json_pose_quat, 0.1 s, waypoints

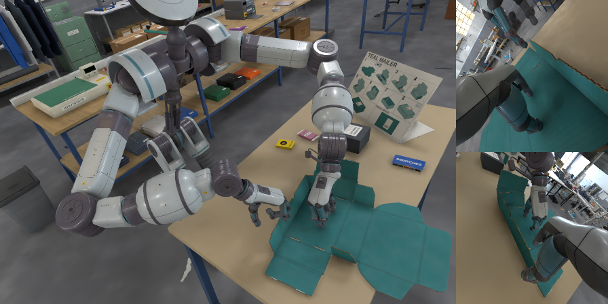R 631 -185 898, 4 -4 -100, 68 73 0, 46, tips 22 12 153, 21 104 154, 8 54 93. L 740 -23 822, 26 1 -97, -8 100 -1, 45, tips 20 -6 153, 22 -90 153, 9 -54 91. Base. Camera 1049 -662 1673, -61 52 -60, 73 67 -17
{"right": {"position": [0.631, -0.185, 0.898], "rotation": [0.027, 0.367, 0.930, -0.012], "gripper": 0.046, "thumb": [0.022, 0.012, 0.153], "index": [0.021, 0.104, 0.154], "middle": [0.008, 0.054, 0.093]}, "left": {"position": [0.740, -0.023, 0.822], "rotation": [0.132, -0.040, 0.990, 0.000], "gripper": 0.045, "thumb": [0.020, -0.006, 0.153], "index": [0.022, -0.090, 0.153], "middle": [0.009, -0.054, 0.091]}, "base": [0.000, 0.000, 0.000]}

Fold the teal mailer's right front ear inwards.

{"right": {"position": [0.645, -0.173, 0.866], "rotation": [0.025, 0.261, 0.965, -0.009]}, "left": {"position": [0.741, -0.024, 0.801], "rotation": [0.128, -0.038, 0.991, 0.004], "gripper": 0.048, "thumb": [0.022, -0.011, 0.153], "index": [0.022, -0.105, 0.155]}, "base": [0.000, 0.000, 0.001]}
